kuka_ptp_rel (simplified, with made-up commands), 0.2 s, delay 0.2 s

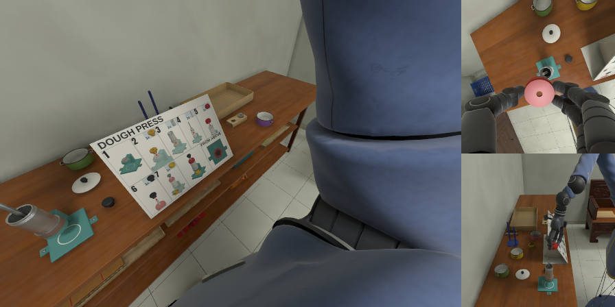R joints 152 -4 -109 107 -37 38 -40, 505 320 1144, 14 18 -97, -20 -96 -21, 49, tips 0 -36 176, 15 36 178, -15 37 178. Torso joints 537. Base. Camera 122 -43 1353, 59 -36 -73, -52 -85 0

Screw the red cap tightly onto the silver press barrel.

PTP_REL {A1 -1.26, A2 -2.94, A3 -1.78, A4 -1.56, A5 0.54, A6 3.11, A7 -6.15}
GRIP(34.6)
